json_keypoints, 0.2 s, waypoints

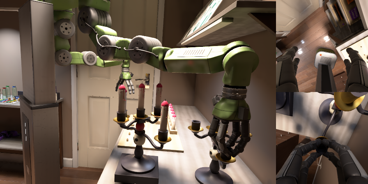R 187 -793 976, 0 0 -100, 87 -49 0, 0, tips 20 -8 145, 18 8 146, -18 7 146, -18 -7 147. L 546 179 966, 0 0 -100, 17 -99 0, 126, tips 18 74 147, 18 -74 147, -18 -74 147, -18 74 147. Base. Camera -342 -1008 1217, 64 75 -17, 76 -65 4
{"right": {"points": [186.9, -792.1, 1095.7, 178.6, -787.6, 975.6, 196.0, -797.4, 975.7], "thumb": [19.6, -7.5, 144.8], "index": [18.4, 7.8, 146.0], "middle": [-18.4, 7.0, 146.0], "ring": [-18.4, -6.8, 146.6]}, "left": {"points": [546.4, 179.1, 1085.9, 558.9, 107.5, 965.6, 533.8, 251.4, 966.1], "thumb": [18.4, 74.0, 146.6], "index": [18.4, -74.1, 146.5], "middle": [-18.4, -74.1, 146.5], "ring": [-18.4, 74.1, 146.5]}, "base": [0.0, 0.0, 0.000]}

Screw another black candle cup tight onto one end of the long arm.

{"right": {"points": [187.0, -791.8, 1096.4, 182.2, -783.5, 976.4, 191.8, -801.0, 976.4], "thumb": [18.8, -2.6, 142.6], "index": [18.4, -4.7, 140.5], "middle": [-18.4, -4.5, 140.9], "ring": [-18.4, 7.0, 140.6]}, "left": {"points": [546.2, 179.5, 1085.8, 558.8, 107.8, 965.7, 533.6, 251.7, 966.0]}}
